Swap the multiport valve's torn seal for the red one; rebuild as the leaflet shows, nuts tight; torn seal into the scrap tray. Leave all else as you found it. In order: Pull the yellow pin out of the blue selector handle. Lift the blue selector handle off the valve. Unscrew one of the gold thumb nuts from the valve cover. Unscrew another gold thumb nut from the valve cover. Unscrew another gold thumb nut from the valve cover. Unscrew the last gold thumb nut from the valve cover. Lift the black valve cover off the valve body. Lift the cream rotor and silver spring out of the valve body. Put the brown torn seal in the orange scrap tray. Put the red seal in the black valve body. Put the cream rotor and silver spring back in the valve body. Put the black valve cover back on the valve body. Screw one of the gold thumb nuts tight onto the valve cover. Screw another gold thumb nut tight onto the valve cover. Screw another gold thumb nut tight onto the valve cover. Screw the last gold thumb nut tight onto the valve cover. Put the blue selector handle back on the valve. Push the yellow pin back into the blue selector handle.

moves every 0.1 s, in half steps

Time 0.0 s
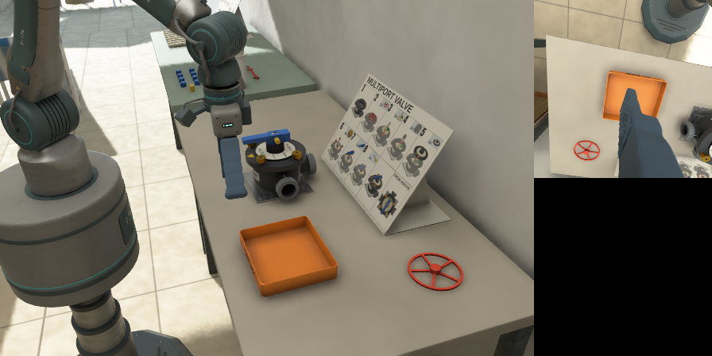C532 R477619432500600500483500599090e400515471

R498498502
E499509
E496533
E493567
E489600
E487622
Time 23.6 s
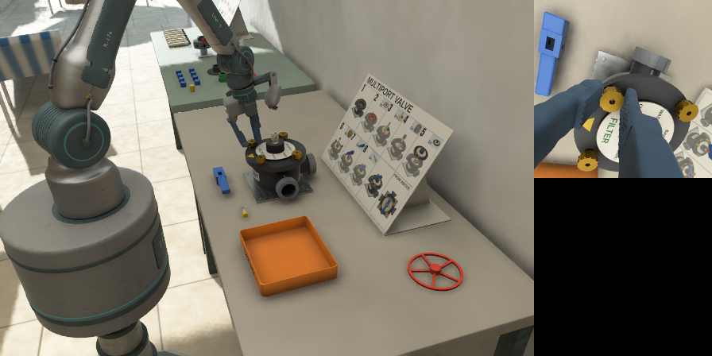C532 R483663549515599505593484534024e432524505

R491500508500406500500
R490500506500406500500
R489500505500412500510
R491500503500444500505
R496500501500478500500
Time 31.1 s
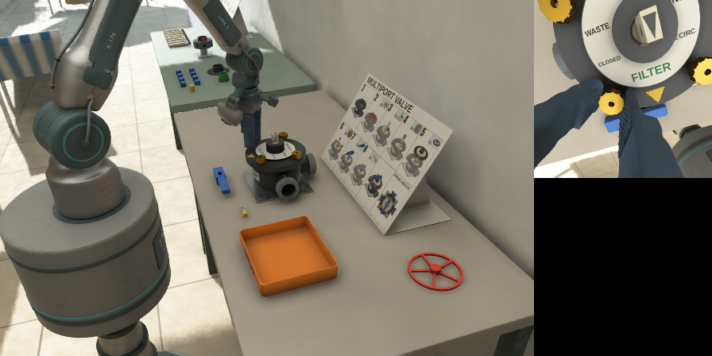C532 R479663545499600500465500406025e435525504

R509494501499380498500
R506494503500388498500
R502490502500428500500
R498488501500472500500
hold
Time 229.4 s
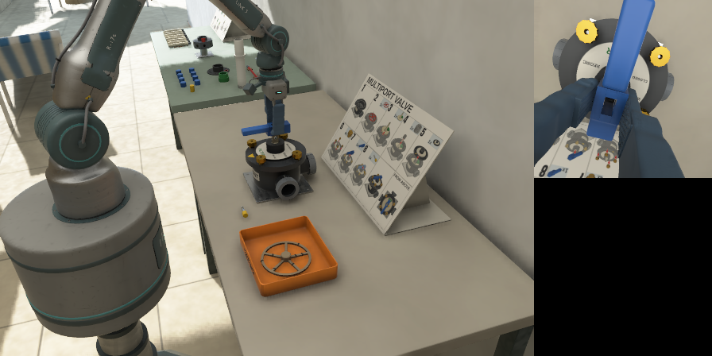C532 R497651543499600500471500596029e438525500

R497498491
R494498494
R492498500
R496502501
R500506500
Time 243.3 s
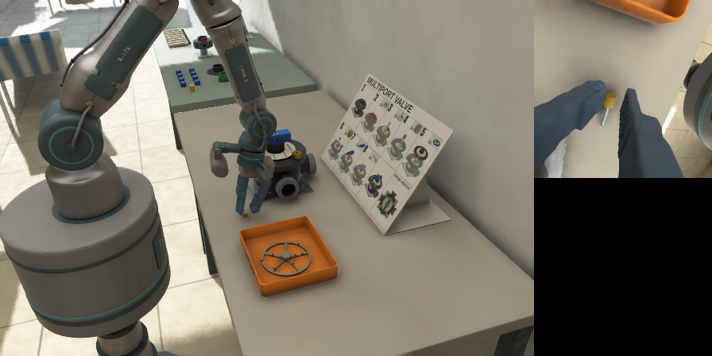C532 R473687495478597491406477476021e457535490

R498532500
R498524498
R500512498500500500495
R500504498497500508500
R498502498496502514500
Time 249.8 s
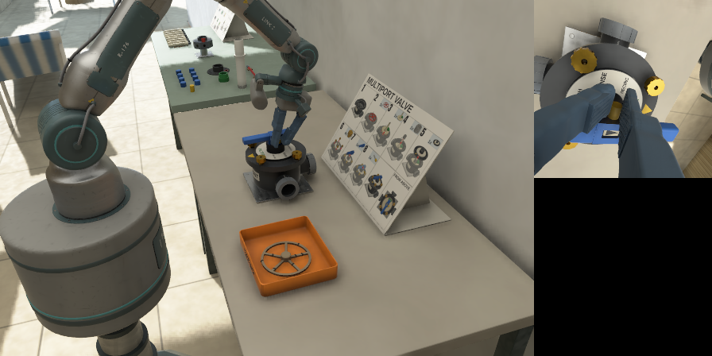C532 R498656531474596496408474471011e450533498

hold
hold
R498498498500500500510
hold
hold
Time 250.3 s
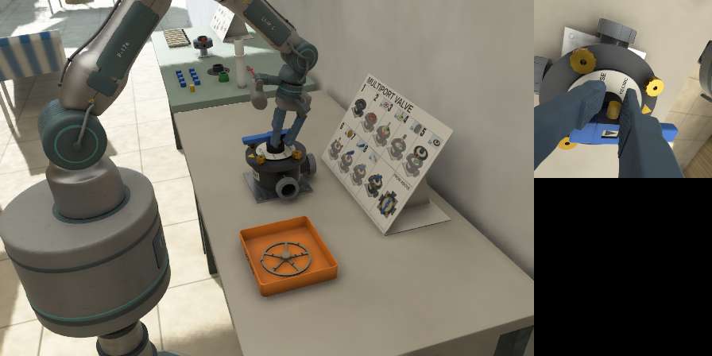C532 R498656531474596496408474471022e450533498

hold
hold
hold
hold
hold
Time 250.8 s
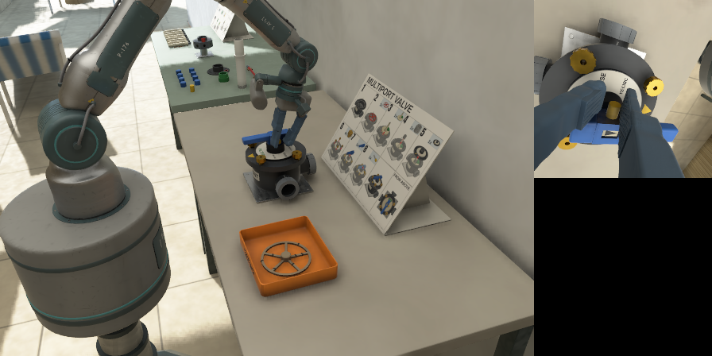C532 R498656531474596496408474471022e450533498

R497482495
R495466493500500498540
R491450490501504496540
R488438486501508496540
R478426474502520490540
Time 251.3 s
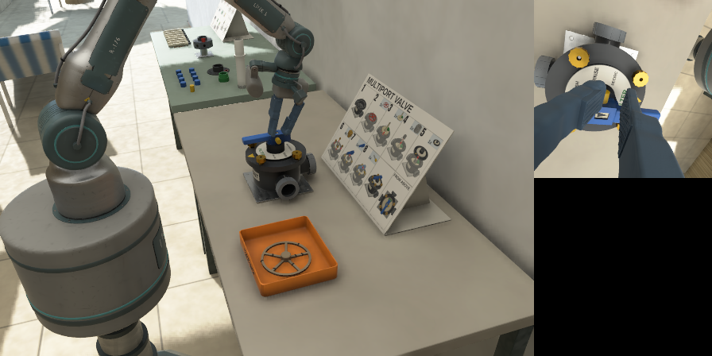C532 R496644529477597498406477476022e445527494

R466420460500532484540
R457414451500538482540
R457414449497540482540
R460416450496540482526
R462422454495536482500
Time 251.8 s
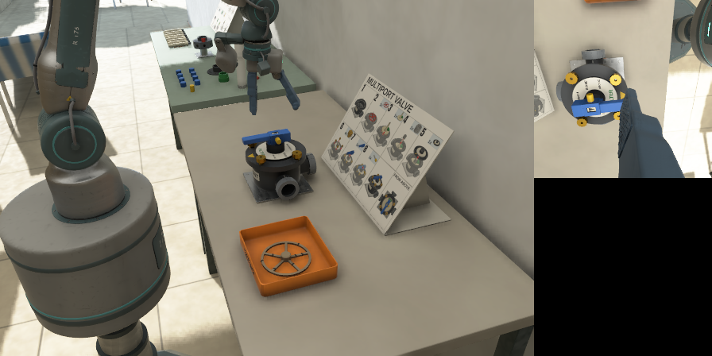C532 R485623516494600502401494511090e418512479

R470438463494528487500
R478456475497518492500
R489478488497510496500
R497492495
hold
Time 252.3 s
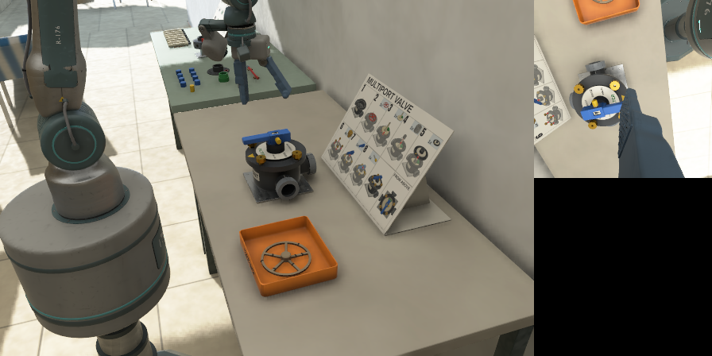C532 R482615511501600500403501523090e406508473

hold
hold
hold
hold
hold
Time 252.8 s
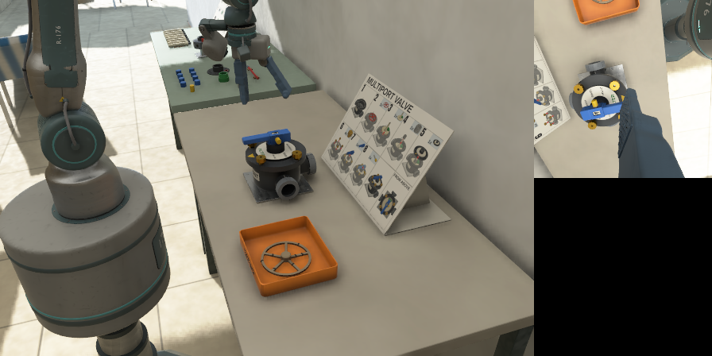C532 R482615511500600500403500523090e406508473

hold
hold
hold
hold
hold
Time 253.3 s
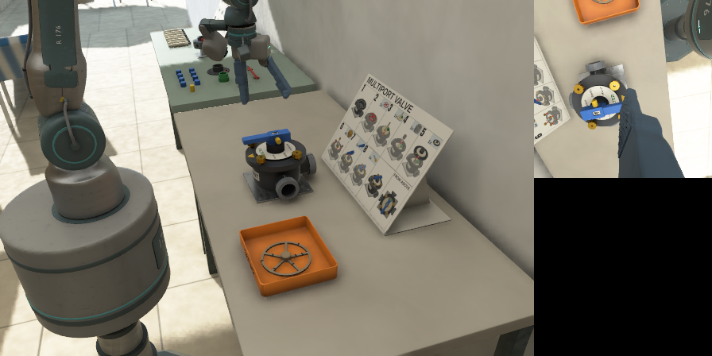C532 R482615511500600500403500523090e406508473

done
